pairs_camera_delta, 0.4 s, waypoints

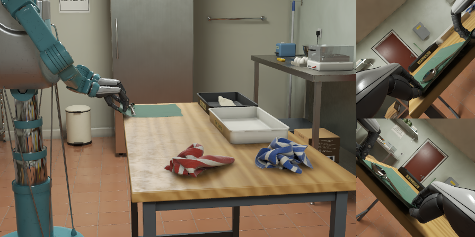R -234 -37 2126, 46 83 31, 85 -52 13, 0, tips 16 42 122, 21 55 125, 5 55 124. L -263 -82 2337, 48 86 18, -88 47 11, 0, tips 14 -44 124, 22 -50 126, 2 -49 126. Base. Camera 437, -1 -98 -21

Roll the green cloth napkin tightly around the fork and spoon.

R: position x=+7 y=-5 z=-1 rotation rx=-1.9 ry=-1.1 rz=+5.5 grip=+1 thumb thumb_x=+1 thumb_y=+7 thumb_z=-2 index index_x=+0 index_y=-7 index_z=-2 middle middle_x=+0 middle_y=-1 middle_z=+0 | L: position x=+7 y=-6 z=+0 rotation rx=+0.0 ry=-1.2 rz=+5.7 thumb thumb_x=+5 thumb_y=-26 thumb_z=-13 index index_x=-4 index_y=+20 index_z=-9 middle middle_x=+3 middle_y=+10 middle_z=-6
